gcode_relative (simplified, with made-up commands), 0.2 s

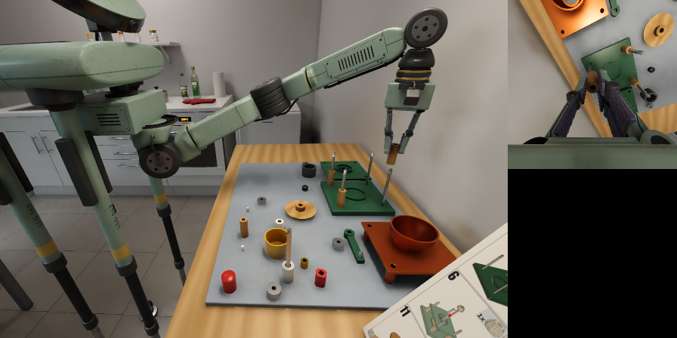R 857 -60 212, -1 -1 -100, -92 39 0, 18. Base. Camera 551 -617 429, -7 89 -45, 100 6 -4

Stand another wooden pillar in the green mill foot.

G91 G1 X2.8 Y-0.2 Z-4.8 A0.0 B0.0 C0.0 S8.3
